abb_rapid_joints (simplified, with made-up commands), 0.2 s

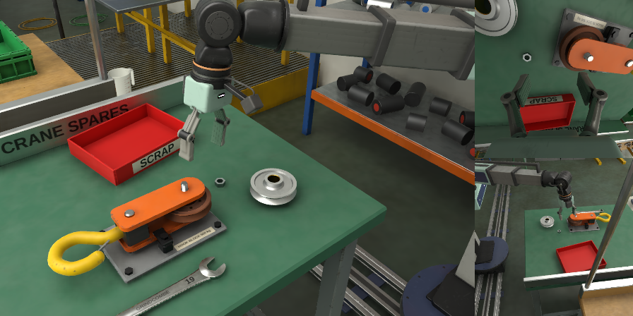R joints 30 98 137 137 5 -90 45, 716 -365 121, 17 0 -99, 95 26 16, 74. Torso joints 603. Base. Camera 1075 203 581, -49 -64 -59, -79 61 0
MoveAbsJ [30.2,98.0,137.0,137.0,4.8,-89.6,45.1], v10, fine, tool0;
g_MoveTo 74.2;
Set_torso [603.2];
Set_base [0.0,0.0,0.0];

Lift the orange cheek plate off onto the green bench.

MoveAbsJ [29.4,98.2,137.0,137.0,8.2,-84.0,74.3], v150, fine, tool0;
g_MoveTo 73.7;
Set_base [0.0,-0.3,0.0];
